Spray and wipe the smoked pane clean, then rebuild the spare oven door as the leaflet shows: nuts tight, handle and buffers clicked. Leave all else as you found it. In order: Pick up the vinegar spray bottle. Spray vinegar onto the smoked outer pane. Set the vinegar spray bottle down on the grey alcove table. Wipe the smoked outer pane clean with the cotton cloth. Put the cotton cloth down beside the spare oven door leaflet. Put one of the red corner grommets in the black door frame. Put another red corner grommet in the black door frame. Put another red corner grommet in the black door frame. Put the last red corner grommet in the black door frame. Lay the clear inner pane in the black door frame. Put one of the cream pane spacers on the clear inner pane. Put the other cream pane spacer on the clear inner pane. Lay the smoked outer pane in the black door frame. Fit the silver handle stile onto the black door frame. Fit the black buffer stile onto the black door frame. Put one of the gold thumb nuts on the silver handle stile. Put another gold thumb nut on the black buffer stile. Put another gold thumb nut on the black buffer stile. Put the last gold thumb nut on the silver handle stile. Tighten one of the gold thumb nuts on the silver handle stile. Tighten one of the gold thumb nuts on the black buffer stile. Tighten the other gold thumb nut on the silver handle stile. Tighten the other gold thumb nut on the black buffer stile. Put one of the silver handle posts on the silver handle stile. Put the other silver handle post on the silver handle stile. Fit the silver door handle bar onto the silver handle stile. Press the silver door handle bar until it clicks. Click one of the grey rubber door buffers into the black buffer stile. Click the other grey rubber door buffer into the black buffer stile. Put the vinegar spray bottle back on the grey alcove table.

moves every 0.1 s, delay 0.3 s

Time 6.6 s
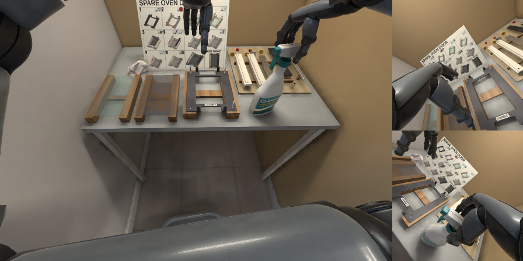C555 R566551361500600500469500595048t517511624i526576625m506576625r485576621e621522264 L503548374500600500515500401096t517513622i529394623m506393625r482393621e430514303

Rt499505500i500495500m500495500r500495500
Rt500506500i500495500m500495500r500495500
Rt500506500i500495500m500495500r500495500
Rt500507500i499494500m500494500r500495500
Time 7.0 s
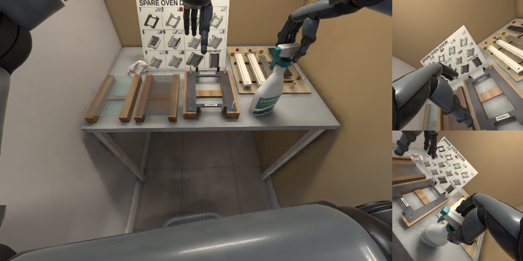C555 R566551361500600500469500595037t517516624i526569625m506569625r485570621e621522264 L503548374500600500515500401096t517513622i529394623m506393625r482393621e430514303

Rt500507500i499494500m500494500r500495500
Rt500507500i499494500m500499500r500495500
Rt500503499i500498499m500499499r501494500
Rt501516496i499492497m500495498r500497499
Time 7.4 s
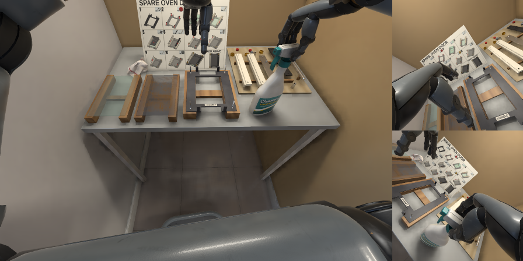C555 R566551362500600500469500595024t517523624i525563625m506563625r486564621e621522264 L503548374500600500515500401096t517513622i529394623m506393625r482393621e431514303

Rt503529490i499485494m500491497r500495498
Rt504538483i498479491m500489495r500494498
Rt504537484
Rt504537484i498478491m500488495
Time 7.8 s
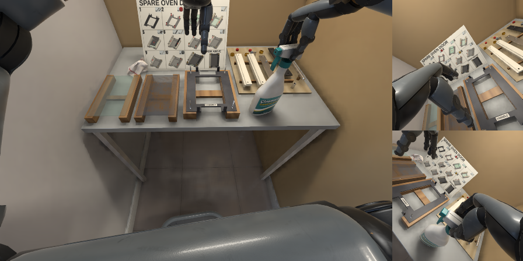C555 R566551362500600500469500595019t517525624i525561625m506562624r486561621e621522264 L503548374500600500515500401096t517513622i529394623m506393625r482393621e430514303

hold
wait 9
R499491500
R499484501500503500500
R499482501500512500500r501493497
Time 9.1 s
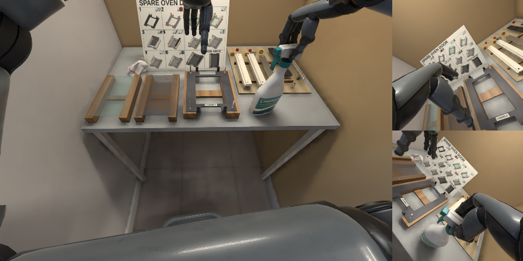C555 R566551362500600500469500595017t517527623i525561625m506561624r486561621e621522264 L503548374500600500515500401096t517513622i529394623m506393625r482393621e430514303

R500483501500521499500
R499488501501526499500
R500494501501529499500
R500498501500529500500
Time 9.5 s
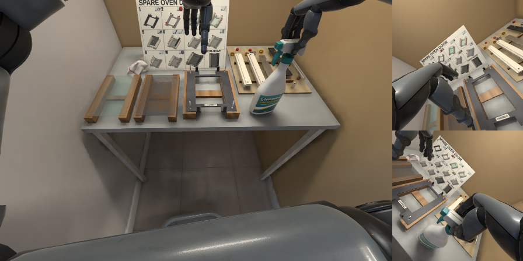C555 R566547362500600499481501598018t517527623i525561625m506561625r486561621e619517264 L503548374500600500515500401096t517513622i529394623m506393625r482393621e430514303

R500499501500526500500e488481506
R500502500500519499500
R500507499500511500500
R500508499500505500500
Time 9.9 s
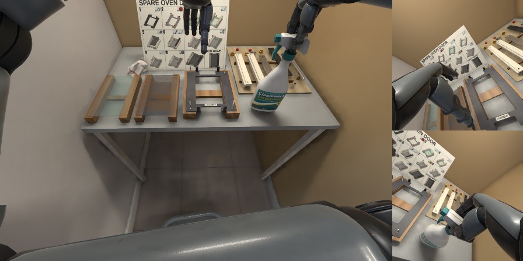C555 R566546363500600499523501597018t517527624i525561625m506561625r486560621e614510266 L503548374500600500515500401096t517513622i529394623m506393625r482393621e430513303

R500507499
R499505499
R499504499
R499501499
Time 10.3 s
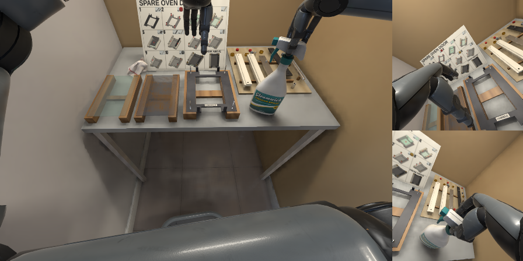C555 R567550363500600499538501593018t517527624i525561625m506561625r486560621e613508267 L503549374500600500515500401096t517513622i529394623m506393625r482393621e430514303

hold
hold
hold
R500497500
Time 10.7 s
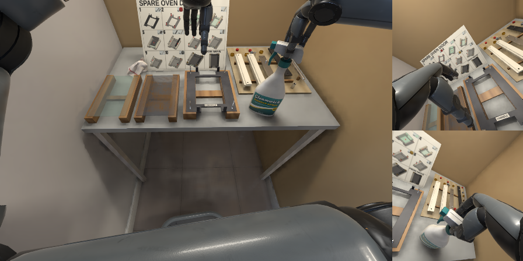C555 R566552363500600499537501593017t517527624i525561625m506561625r486560621e613509268 L503548374500600500515500401096t517513622i529394623m506393625r482393621e430514303

hold
R499498500
hold
hold
hold
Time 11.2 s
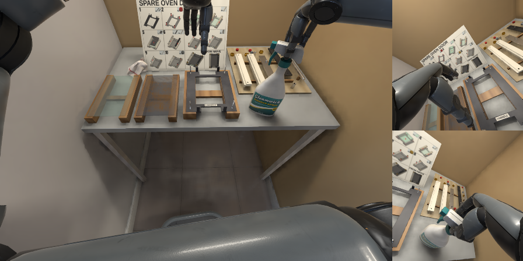C555 R566551363500600499537501593017t517527624i525561625m506561625r486560621e613508267 L503549374500600500515500401096t517513622i529394623m506393625r482393621e430514303

R500497499
hold
hold
R499497500
R499500500t504533488i498480492m500489495r500495498
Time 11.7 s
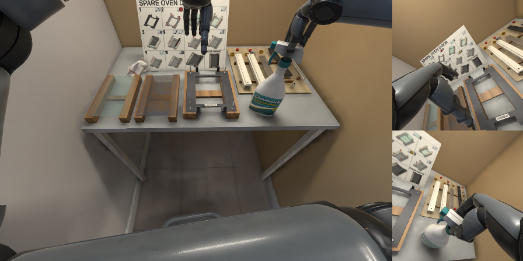C555 R567551363500600499537501593018t517527624i525561625m506561625r486560621e613509267 L503548374500600500515500401096t517513622i529394623m506393625r482393621e430514303

Rt502516496i499491497m500495498r500498499
Rt500499500i500501500m500501500r500501500
hold
Rt500499500i500502500m500502500r500502500
Rt500499500i500502500m500502500r500502500
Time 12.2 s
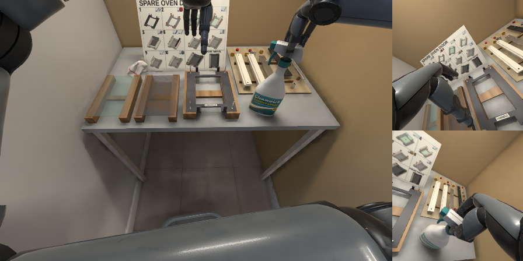C555 R566552363500600499537501593019t517526624i525561625m506561625r486561621e613508268 L503548374500600500515500401096t517513622i529394623m506393625r482393621e430514303

Rt500497500i500504500m500504500r500504500
Rt500493499i501510499m500510499r499510500
Rt500490500i501514500m500514500r499510500
Rt500487500i502516500m500516500r499515500
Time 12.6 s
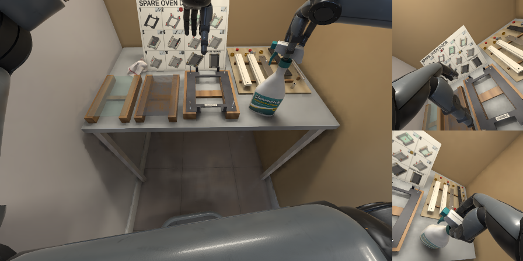C555 R566552363500600499537501593024t517524624i525564625m506564625r486563621e613508268 L503548374500600500515500401096t517513622i529394623m506393625r482393621e430514303

Rt500486500i501515500m500516500r498518500
Rt500491500r499513500
Rr499508500
Ri500502500
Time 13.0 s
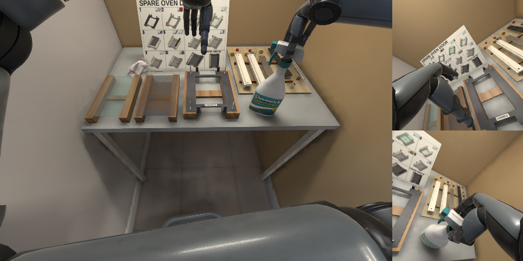C555 R566552363500600499537501593051t517512624i527580625m506580625r485577621e613508268 L503548374500600500515500401096t517513622i529394623m506393625r482393621e430514303

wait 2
R500499499
R500495499
R500489499
R499478500501501500500
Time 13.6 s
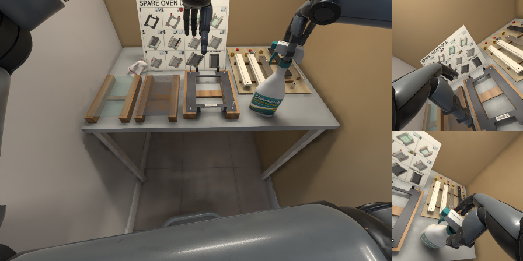C555 R566552363500600499537501593066t516505624i527588625m506588624r484588621e613508268 L503548374500600500515500401096t517513622i529394623m506393625r482393621e430514303

R499467500
R499468499
R499476499
R500486500
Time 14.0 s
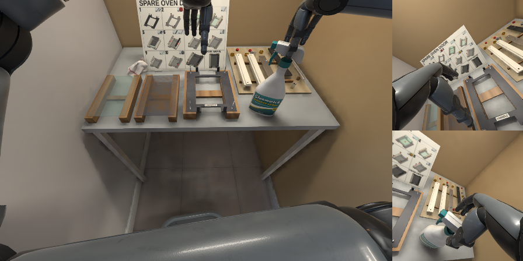C555 R566545363500600500538500592066t517505624i527588625m506588624r484588621e612506267 L503548374500600500515500401096t517513622i529394623m506393625r482393621e430514303

hold
hold
hold
Re501503503
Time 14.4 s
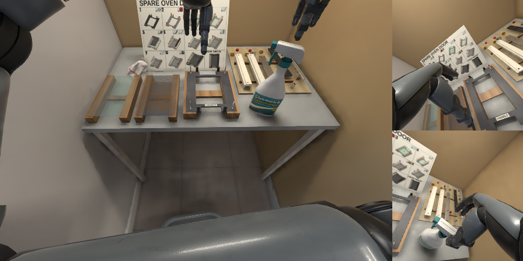C555 R566536363500600500538500592066t517505624i527588625m506588624r484588621e610504267 L503548374500600500515500401096t517513622i529394623m506393625r482393621e431514303

Re503507505
R500500500e504509506
Re503508505
Re502507505
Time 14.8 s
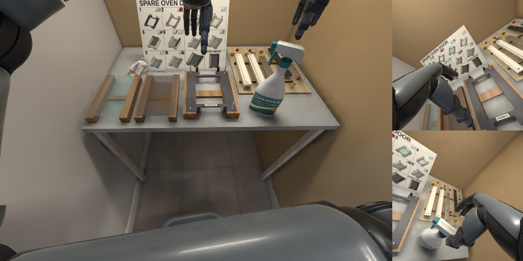C555 R566536363500600500538500592066t517505624i527588625m506588624r484588621e611505268 L503548374500600500515500401096t517513622i529394623m506393625r482393621e431514303

hold
Re502507504
hold
R500501500e502507504
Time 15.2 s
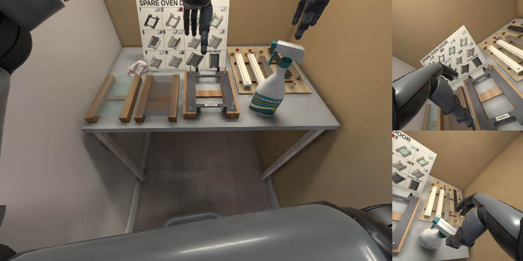C555 R567536363500600500538500592066t517505624i527588625m506588624r484588621e612508270 L503548374500600500515500401096t517513622i529394623m506393625r482393621e430514303

Re502507505
hold
Re501504503
hold
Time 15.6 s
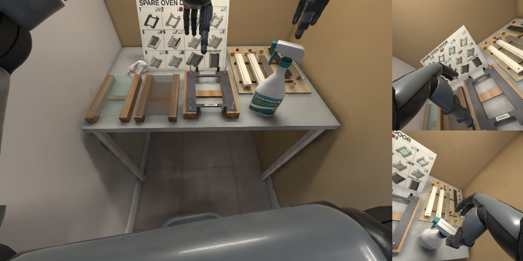C555 R566535363501600500538500592066t517505624i527588625m506588624r484588621e613511272 L503548374500600500515500401096t517513622i529394623m506393625r482393621e430514303

hold
hold
hold
B498500499
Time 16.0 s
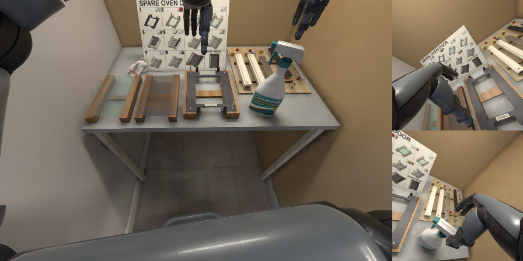C555 R566535363501600500538500592066t517505624i527588625m506588624r484588621e613512272 L503548374500600500515500401096t517513622i529394623m506393625r482393621e430514303

B489500491
B474500479
R502498495 L502497496 B461501467
L504495492 B456502463
R503497493 B460501467
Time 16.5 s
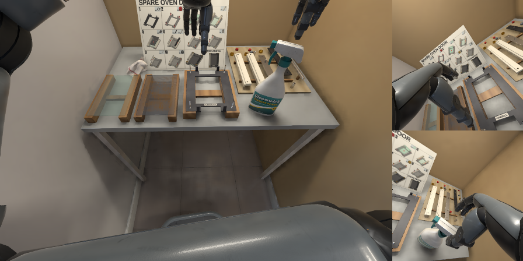C555 R566536363501600499538500592066t517505624i527588625m506588624r484588621e615512268 L503549374500600499515499401096t517513622i529394623m506393625r482393621e432514300

B472501479
R496503507499500500500 B488500493
R495503508 L494505508
hold
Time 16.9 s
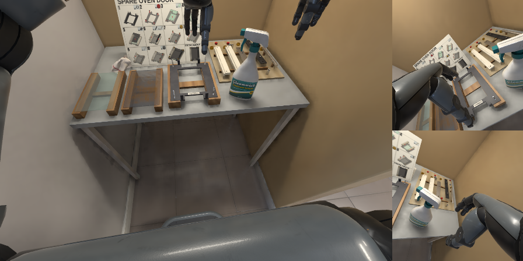C554 R567535363500600501538499592066t517505624i527588625m506588624r484588621e613513272 L503547374500600501514501401096t517513622i529394623m506393625r482393621e430514305

R500500500
hold
hold
hold
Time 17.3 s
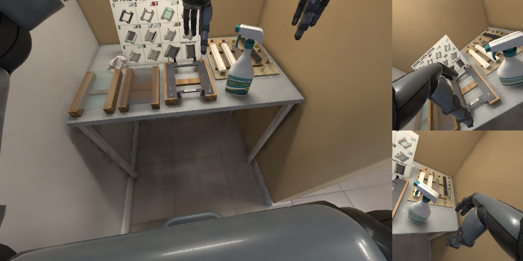C555 R566536363500600499538501592066t517505624i527588625m506588624r484588621e614512271 L503549374500600500515500401096t517513622i529394623m506393625r482393621e431514302

hold
hold
hold
hold
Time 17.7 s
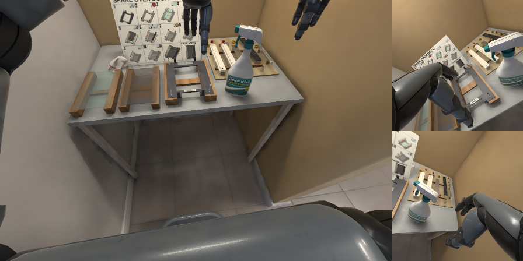C555 R566536363500600500538500592066t517505624i527588625m506588624r484588621e614513272 L503548374500600500515500401096t517513622i529394623m506393625r482393621e430514303

Lm500508500r500502501
Lm500530495r502525501
Li500501500m500553475r505554485
Lm500552454r505560459
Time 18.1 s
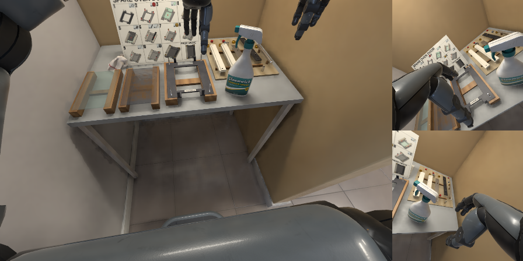C555 R566536363500600500539500592066t517505624i527588625m506588624r484588621e613513272 L503548374500600500515500401096t517513622i529394623m506393625r482393621e430514303

Lm500531457r502540447
hold
hold
Lr500500495
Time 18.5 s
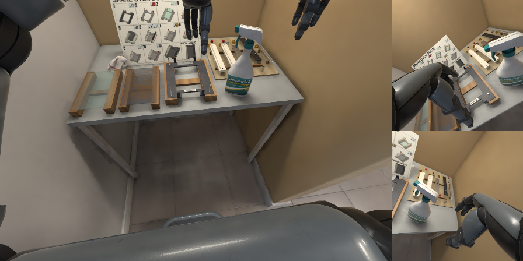C555 R566536363500600500539500592066t517505624i527588625m506588624r484588621e613512272 L503548374500600500515500401073t517513622i529395624m506452591r487454595e430514303

R501500502500499501500t500497500i500504500m500504500r500504500 L500500499499499499500t500497501i499508501
R503499509502495506500t500491500i501509500m500509500r499509500 L502502498496497493500t500492502i499510502
R507499519504491513500t500486499i501514500m500514500r499512499 L505506496492493486500t500496501
R511500531507485522500t500485498i501512499m500515500r499514499 L507510493485488478500t500482504i498519502m500500497r500500498
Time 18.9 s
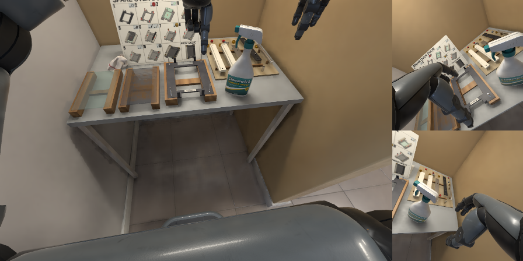C555 R566536363500600500538500592066t517505624i527588625m506588624r484588621e614513272 L503548374500600500515500401071t517513622i529395624m506456575r487460568e430514303

R514503539510482528500i501508499r499511500e507505489 L510513491480484471500t500495500i500501500m500500499r500499500
R517515535510487530500i500504499r499506500e507506489 L510515490478482467500t500489502i500508501m500500499r500500499
R516528525509494529500 L509514490476480467500t500505498i501492498m500500502r500500501
R515545511507502526500 L507510491473479470500t500502500i500500499m500500501
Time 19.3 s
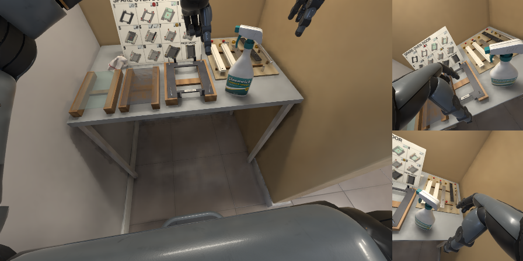C555 R569536374475597504521501598096t516490623i529603625m506604625r482603621e616515269 L507551371527595485525478406051t517501625i527412626m506456574r487460566e427522305

R513555502505507524500 L506507491471478472500t500493501i499508500m500500498r500500498
R506559499503509522500e510517488 L505506491470478474500t500501499i500499500m500501500r500499500
R497558500501508518500e504510498 L504505492469478476500t500503499i501494500m500500501r500500501
R484553504501506513500 L502505494467479477500r500500501
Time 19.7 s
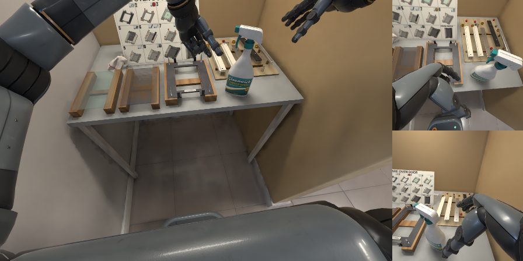C555 R574550382439578512516497599096t516487622i529605624m506607625r482607621e620520263 L512555366573562471530433432052t517501625i528410625m506456575r487460567e420537305

R478548506500504508500 L500504496465480479500
R479535505500502504500 L498502497463480481500
R486522505500501502500 L497501497462481483500
R493510502500501501500 L497501497462483484500
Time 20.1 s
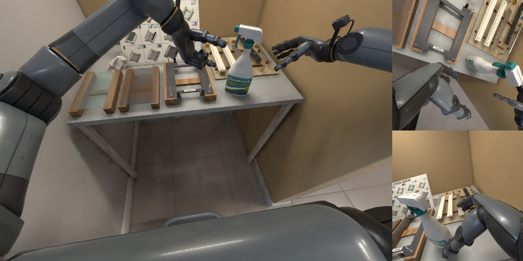C555 R569574384424561520526500597096t516487622i529605624m506607625r482607621e618519268 L514556363597518481514403482054t517502624i528406626m506456575r487460567e416551303

R499504500 L498501498461483484500
L496501499460485485500
R500500500 L494502500459487486500
L493502502458488487500
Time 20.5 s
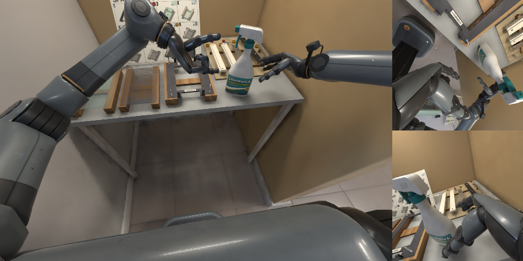C555 R564582385422559522528501596096t516487622i529605624m506607625r482607621e616517272 L513555364599488508486409539055t517502624i528406625m506456575r487460567e414564299

L492502503458489487500
L492503503458491487500
L491503503457492487500
L490504503457493487500
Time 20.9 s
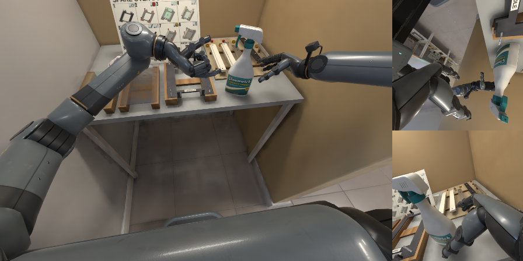C555 R564582385422559522528501596096t516487622i529605624m506607625r482607621e616517272 L510555365591483538458455579055t517502624i528406625m506456575r487460567e412573294

L489505503458495486500
L489506504458497486500
L488507505459496485500
L487508505467492485500
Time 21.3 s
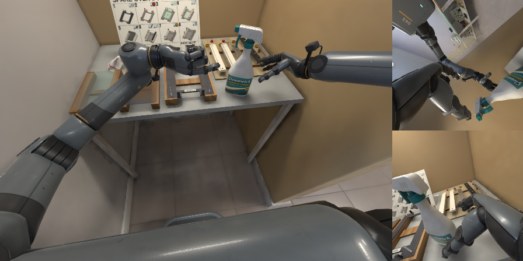C555 R564582385422559522528501596096t516487622i529605624m506607625r482607621e616517273 L506558367583498555446520582055t517502624i528406625m506456575r487460567e411582288

L485510504479485485500
L484512503495476486500
L483514502507468488500
L483514503514463490500
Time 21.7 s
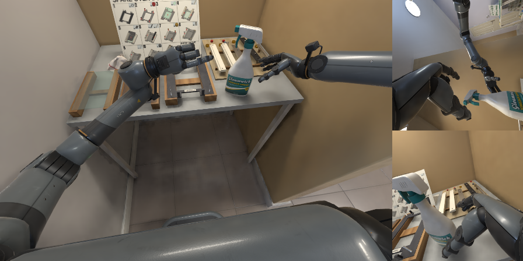C555 R564582385422559522528501596096t516487622i529605624m506607625r482607621e616517272 L500561370579511561451570552055t517502624i528406625m506456575r487460567e410592279

L484513504516464492500
L487510505513471494500
L491507504509480496500
L496504502504490498500
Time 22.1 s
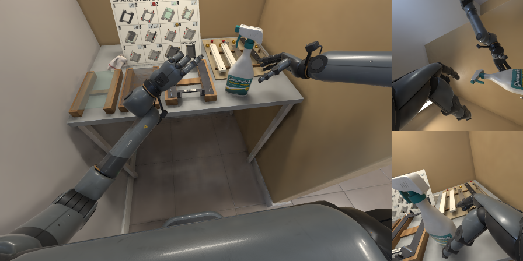C555 R564582385422559522528501596096t516487622i529605624m506607625r482607621e616517273 L491567372542491590444576534055t517502624i528406625m506456575r487460567e431613258

L499501500
hold
hold
hold
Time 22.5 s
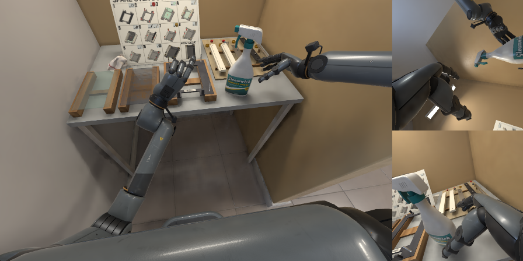C555 R564582385422559522528501596096t516487622i529605624m506607625r482607621e616517273 L487569374518480596440575527055t517502624i528406625m506456575r487460567e443616252

R501500499
R504499497
R509499494499500499500
R513500490498499498500
R516502487497499498500
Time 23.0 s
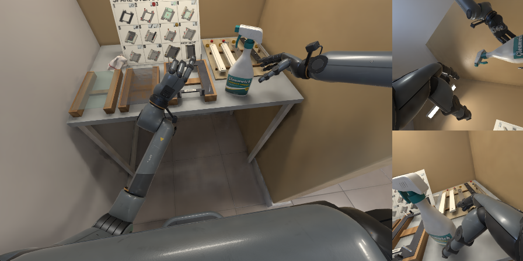C555 R565582385422559522528501596096t516487622i529605624m506607625r482607621e616518272 L487569374518480596440575527055t517502624i528406625m506456575r487460567e443616252

R517504485496500497500
R517505483496501497500
R516508482495502497500e514525474
R513511482495503497500e513531475
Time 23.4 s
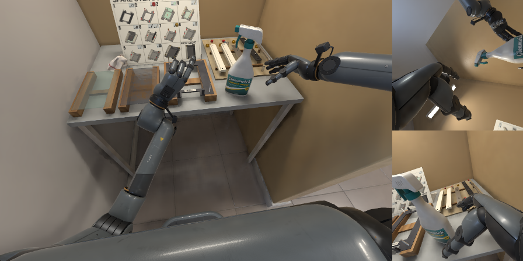C555 R572583379424563519527504596096t516487622i529605624m506607625r482607621e621522265 L487569374519480596440575527055t517502624i528406625m506456575r487460567e443616252

R508512484496504497500e510535479
R505513486497505497500e508540479
R498511490498506498500e505543485
R492509493499506499500e501544488
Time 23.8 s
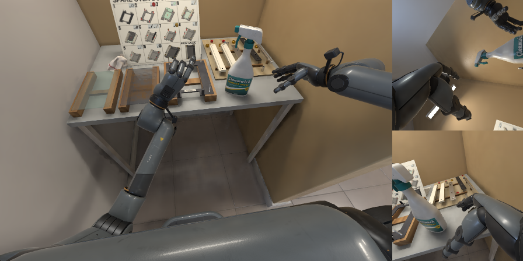C555 R578588372428567518532509594096t516487622i529605624m506607625r482607621e626535254 L487569374519480596440575527055t517502624i528406625m506456575r487460567e443616252

R487506497501507499500e497548494
R483500500503508500500e494546497
R479495502504508501500e491543501
R478491503505508501500e489541504
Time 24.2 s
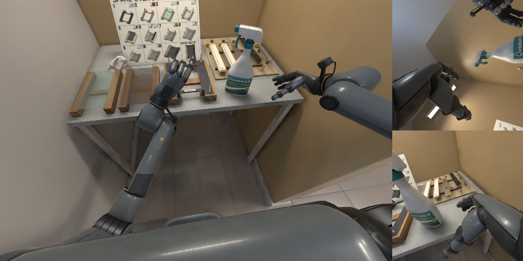C555 R575591369432569524542510590096t516487622i529605624m506607625r482607621e627555249 L487569374519480596440575527055t517502624i528406625m506456575r487460567e443616252

R478488504506508502500e488537506
R480486504506507503500e488531507
R482485503506506503500e488525508
R485487501505505503500e490520506
